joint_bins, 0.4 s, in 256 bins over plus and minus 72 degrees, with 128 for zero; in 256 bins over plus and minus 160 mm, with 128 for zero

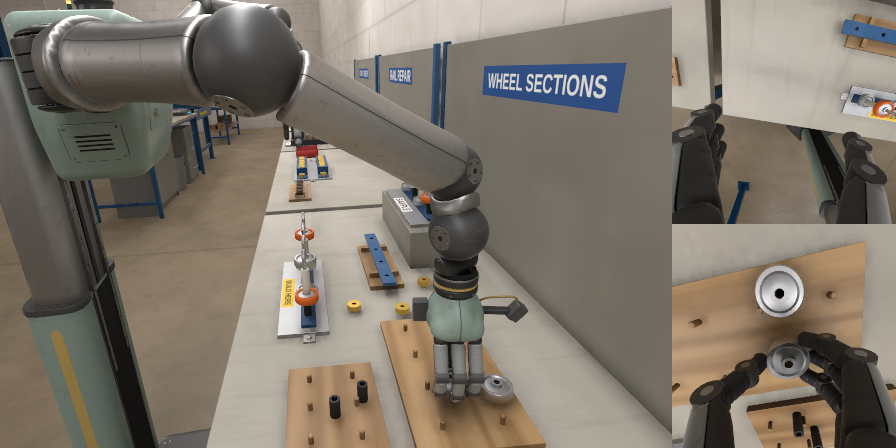R joints 93 48 -125 73 -58 11 -139, 571 -437 46, 0 0 -100, -23 -97 0, 43, tips 0 -26 144, 23 24 145, 0 34 147, -23 24 145. L joints 147 57 -140 126 -75 23 -121, 425 330 302, 0 0 -100, 0 -100 0, 126, tips 0 76 145, 23 -74 147, 0 -74 147, -23 -74 147. Torso joints 848. Base. Camera 332 -915 488, 15 93 -35, 98 -17 -5

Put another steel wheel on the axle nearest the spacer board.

140 138 133 159 115 118 145 58 128 122 130 128 131 129 128 131 129 128 131 129 128 128 128 128 128 128 128 255 128 128 128 128 128 128 128 128 128 128 128 128 128 128 128 128
